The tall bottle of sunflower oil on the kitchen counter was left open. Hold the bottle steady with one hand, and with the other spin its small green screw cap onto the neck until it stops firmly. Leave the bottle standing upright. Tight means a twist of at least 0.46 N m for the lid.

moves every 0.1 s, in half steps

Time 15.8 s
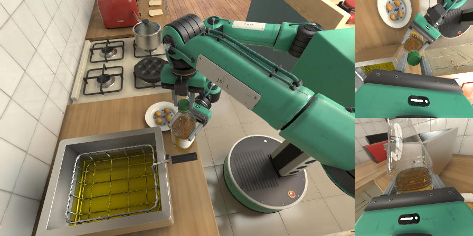C555 R498639330439515422421500561079e543617465 L503605336500600499598500480036e571562273

hold
hold
hold
hold
hold
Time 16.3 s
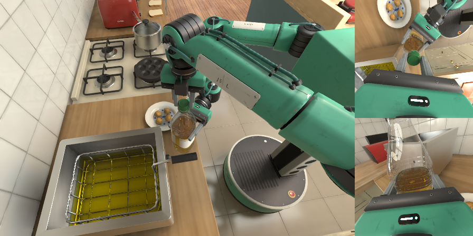C555 R498639330439514422421500561079e543617465 L503605336500600499598500480036e570562273

L504500503
hold
hold
hold
L502500500502504500500
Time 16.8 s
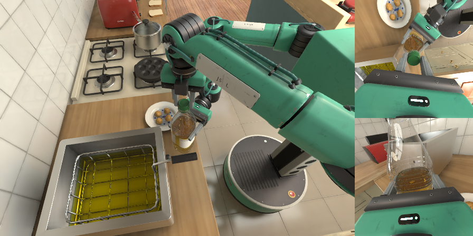C555 R498639330439514422421500561079e543617465 L503605336500600499598500480036e570562274

L502500502504530501500
L502502502504558501500
L502502500504580501500
L502502500504590501500
L502502502504596501500
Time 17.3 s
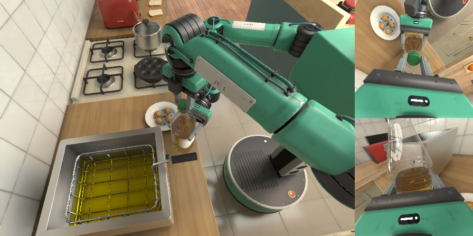C555 R498639330439514422421501562079e543617465 L503605336500600499569499427036e569566273

L502500502504596501500
L504500503504596499500
L504502503504596499500
L503500505504596499500
L503500505504598499500
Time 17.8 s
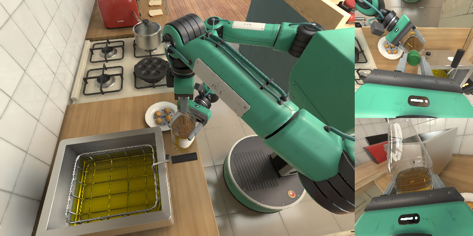C555 R498639330439514422421501562079e543617465 L503605336500600498498498400036e566572272

L503502505504598499500
L503502505504596499500
L503500505505596497500
L503500505505596497500
L505502505505596497500
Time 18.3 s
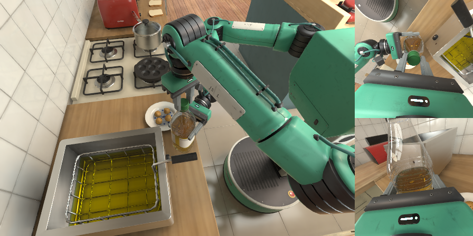C555 R498639330439514422421502562079e543618465 L502605336499600498422498437036e564577272

L505502505505596497500
R505496495 L505500505505598497500
L505500505503598496500
L507502505503598496500
L507502505503596496500
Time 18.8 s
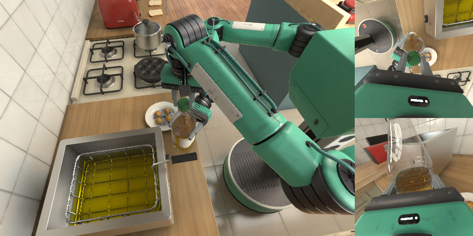C555 R498639330439513422421502562079e544618465 L502605336498600499404498527036e563581272

L506502503503596496500
L506502503503596494500
L506502503501596496500
L506502503501598496500
L506502503501598496500
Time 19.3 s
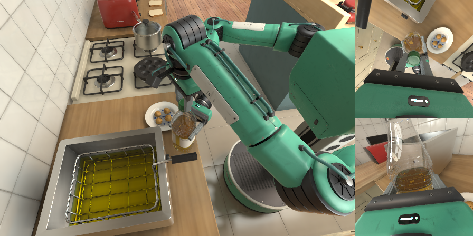C555 R498639330439513422421501561079e543618465 L502605336499600500458500591036e561585272

L506502503500590498500
L506502503500576498500
L506500501500560498500
L506502501500546498500
L506502501500532498500
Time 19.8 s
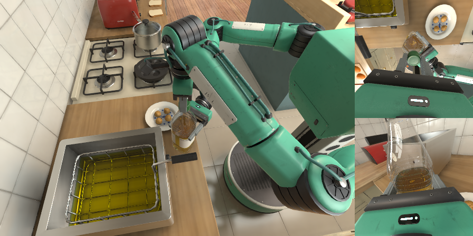C555 R498639330438514423422500563079e543618464 L503606336499600500510500599036e561586273

L506502503500520498500
hold
hold
hold
L504502501500506500528
